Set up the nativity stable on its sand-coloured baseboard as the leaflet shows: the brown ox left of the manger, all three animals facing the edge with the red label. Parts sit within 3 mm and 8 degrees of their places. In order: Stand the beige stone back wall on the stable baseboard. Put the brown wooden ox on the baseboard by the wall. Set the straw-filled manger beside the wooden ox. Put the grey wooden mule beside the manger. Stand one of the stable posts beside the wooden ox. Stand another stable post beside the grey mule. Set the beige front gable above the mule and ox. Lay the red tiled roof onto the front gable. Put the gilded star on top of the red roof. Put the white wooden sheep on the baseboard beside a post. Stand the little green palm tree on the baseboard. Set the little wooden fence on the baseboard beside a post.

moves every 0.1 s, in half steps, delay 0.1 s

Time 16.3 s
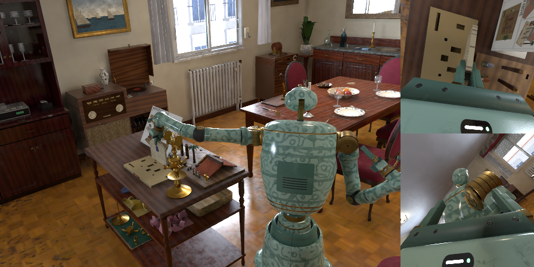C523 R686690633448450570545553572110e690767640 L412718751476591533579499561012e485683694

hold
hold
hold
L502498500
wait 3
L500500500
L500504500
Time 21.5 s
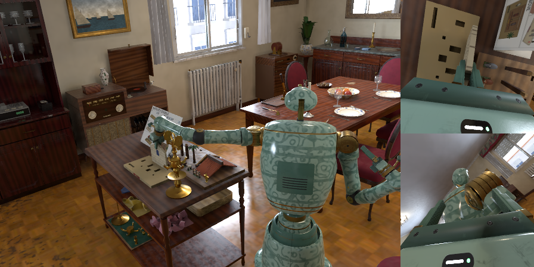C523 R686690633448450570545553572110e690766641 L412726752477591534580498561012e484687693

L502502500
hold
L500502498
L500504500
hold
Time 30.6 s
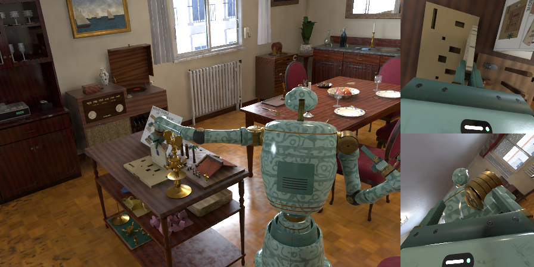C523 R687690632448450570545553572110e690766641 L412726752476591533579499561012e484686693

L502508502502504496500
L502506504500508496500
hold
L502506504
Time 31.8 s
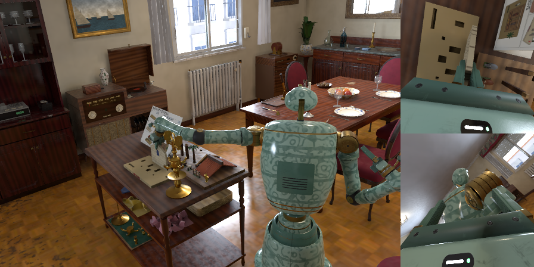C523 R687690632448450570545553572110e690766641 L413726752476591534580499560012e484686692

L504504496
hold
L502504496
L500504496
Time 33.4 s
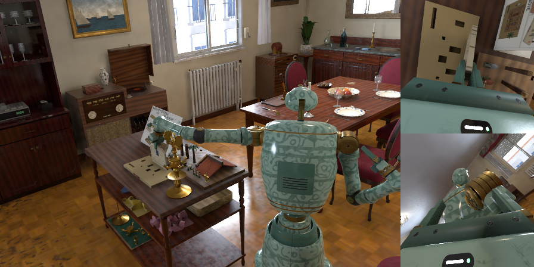C523 R687690632448450569545553572110e690766641 L412726752478591534580497560012e485686695

L501506508
hold
hold
L501506506502502498500
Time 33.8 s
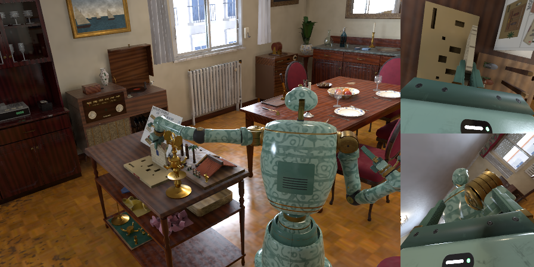C523 R687690632448450569545553572110e690766641 L412726752477591533580498560012e484685695

L501506506502506498500
hold
hold
L503506506
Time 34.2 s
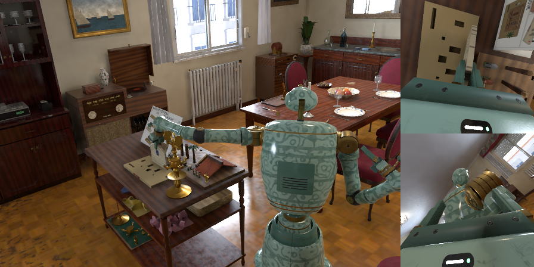C523 R687690632448450569545553572110e690766641 L412726752478591534581498559012e484685695

hold
L502506504
hold
L500504504
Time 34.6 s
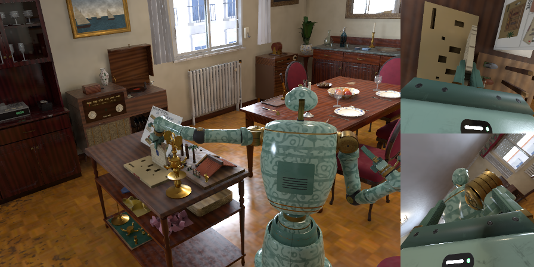C523 R687690632448450570545553572110e690766641 L412726752477591534581498559012e484686694

hold
L503504506
L503506506
hold
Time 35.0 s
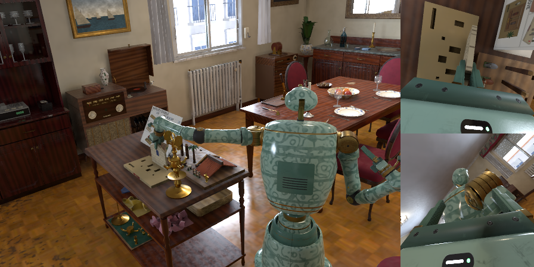C523 R687690632448450569545553572110e690766641 L412726752477591534581498559012e484686694

hold
L501504506
L503506506
L503506508
L503506506
L505504506
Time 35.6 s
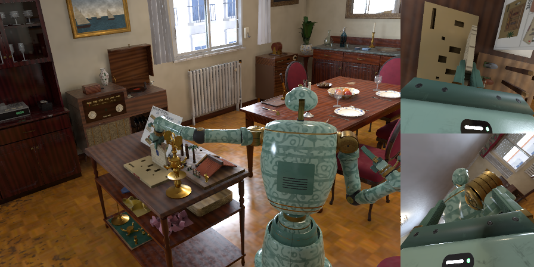C523 R687690632448450569545553572110e690766641 L412726752477591534581498559012e484686694

L505506506
L503506506
L502504504
L504504504
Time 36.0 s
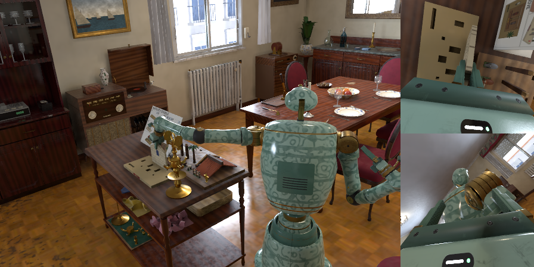C523 R687690632448450569545553572110e690766641 L412726752477591534581498559012e484686694

L502506504
hold
L502504502
L500506504
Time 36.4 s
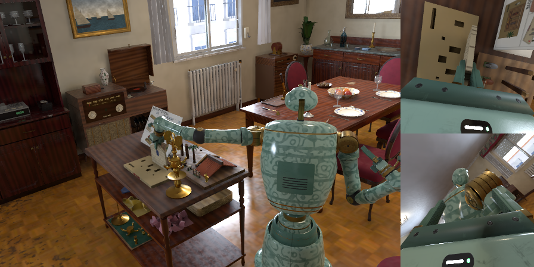C523 R687690632448450570545553572110e690766641 L412726752477591534581498559012e484686694

hold
L501504506
L499506506
L501506508
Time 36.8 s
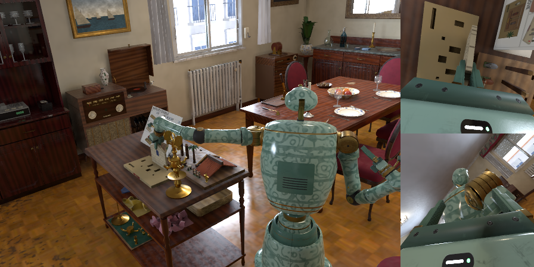C523 R687690632448450569545553572110e690766641 L412726752478591534581497559012e484686694

hold
L501506510
hold
L503506510
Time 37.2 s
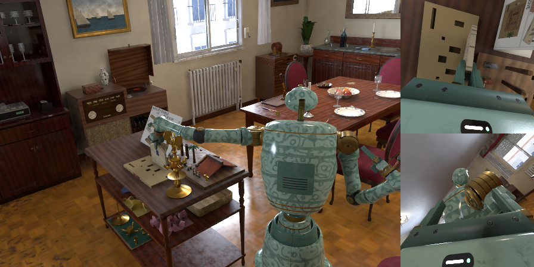C523 R687690632448450569545553572110e690766641 L412726752478591534581498559012e485685695

L505506508
hold
hold
L505506506
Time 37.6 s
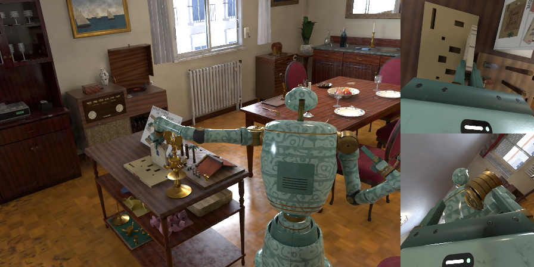C523 R687690632448450569545553572110e690766641 L412726752477591534581499559012e484685694

hold
L504506504
L504506502
hold
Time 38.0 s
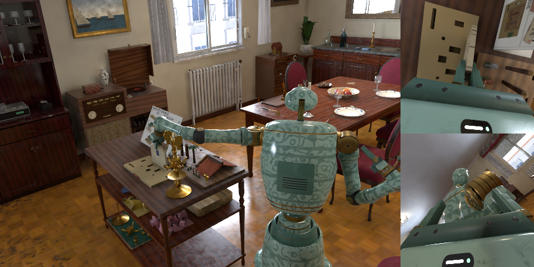C523 R687690632448450570545553572110e690766641 L412726752477591534581498559012e484686693

L502504504500500496500
L502504504500496496500
hold
hold
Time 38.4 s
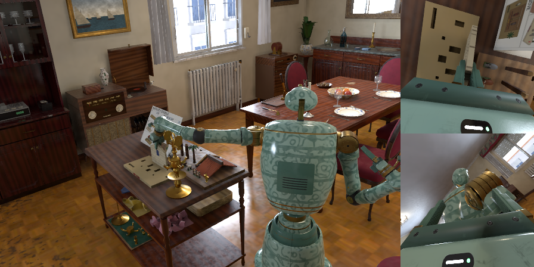C523 R687690632448450570545553572110e690766641 L412726752476591534580498560012e484685693

L500500500500500500500
hold
hold
hold
L500498500
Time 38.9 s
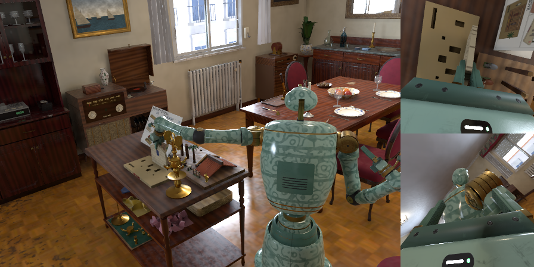C523 R687690632448450570545553572110e690766641 L412726752476591534580498560012e485685693

hold
hold
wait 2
L500500500500500500513
hold
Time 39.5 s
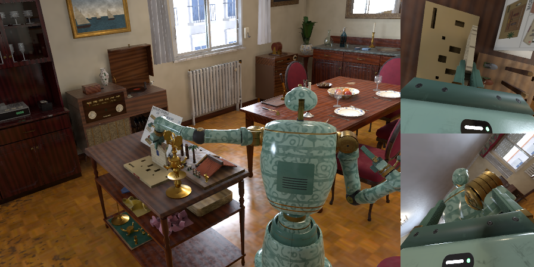C523 R687690632448450570545553572110e690766641 L412726752477591534580498560012e484685693

hold
hold
L504486496500498498500
L509462491502496498500
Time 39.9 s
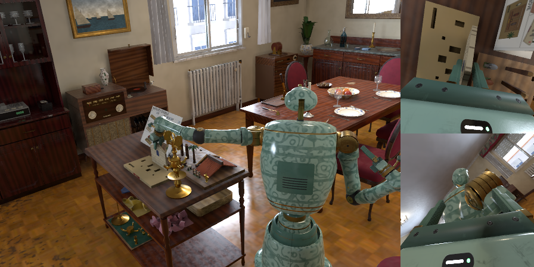C523 R686690633448450570545553572110e690766641 L413725752477591534579498561025e485685693

L515442488
L521434488500502500500
L533434490498504498524
L552432494500506498500
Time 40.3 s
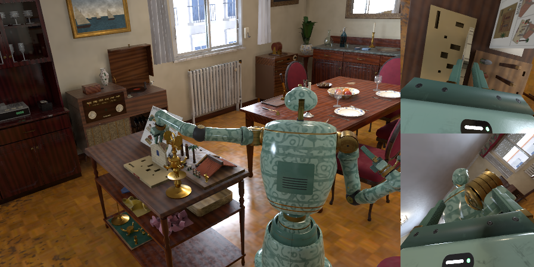C523 R686690632448450570545553572110e690766641 L416713750477591534580498561025e485680689

L568432497500508500500e509474453
L578436500500508498500e511478455
L583440503500506498500e512476461
L585444505500506498500
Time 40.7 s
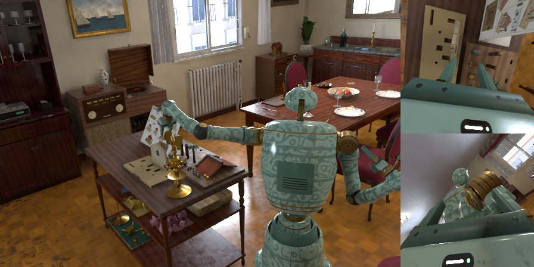C523 R687690632448450570545553572110e690766641 L431699749479592534582498557049e487673680

L587444505500508498500
L587444507500508498500
L587446507500508498500
L587446507500508496500
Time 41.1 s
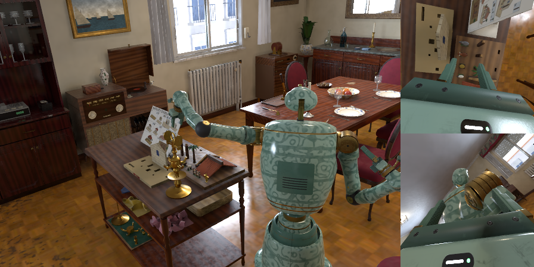C523 R687690633448450570545553572110e690766641 L450686750480592535585499552049e490667673

L587446505500508496500e512474495
L587446505500508498500e512476497
L587446507500508498500e512470501
L587446507500508498500e513466505
